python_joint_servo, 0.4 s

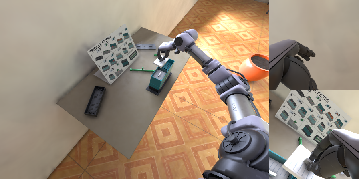R joints 15 63 82 73 -65 -18, 508 -624 1000, 2 1 -100, 99 16 2, 0, tips 16 40 124, 21 55 125, 5 54 125, -12 43 56, -28 40 50. L joints 9 26 129 0 -86 23, 502 408 1070, 29 21 -93, -91 -25 -34, 96, tips 15 12 123, 26 -105 124, 5 -106 125, -16 -106 122, -40 -102 103. Torso joints 477. Base. Head -46 57. Camera 208 -50 1577, 38 -39 -84, -72 -70 0
right.servo_j([0.266, 1.104, 1.428, 1.278, -1.137, -0.311])
right.gripper.move(0.000)
right.move_thumb(0.016, 0.040, 0.124)
right.move_index(0.021, 0.055, 0.125)
right.move_middle(0.005, 0.054, 0.125)
right.move_ring(-0.012, 0.043, 0.056)
right.move_little(-0.028, 0.040, 0.050)
left.servo_j([0.159, 0.455, 2.252, 0.002, -1.501, 0.401])
left.gripper.move(0.096)
left.move_thumb(0.015, 0.012, 0.123)
left.move_index(0.026, -0.105, 0.124)
left.move_middle(0.005, -0.106, 0.125)
left.move_ring(-0.016, -0.106, 0.122)
left.move_little(-0.040, -0.102, 0.103)
torso.move(0.477)
base.move(0.000, 0.000, 0.000)
head.move(-0.801, 1.000)

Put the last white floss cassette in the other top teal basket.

right.servo_j([0.340, 1.109, 1.193, 1.391, -1.167, -0.596])
right.move_thumb(0.021, 0.074, 0.106)
right.move_index(0.019, 0.035, 0.116)
right.move_middle(0.005, 0.036, 0.115)
right.move_ring(-0.012, 0.043, 0.055)
right.move_little(-0.027, 0.040, 0.051)
left.servo_j([0.161, 0.453, 2.251, -0.001, -1.503, 0.398])
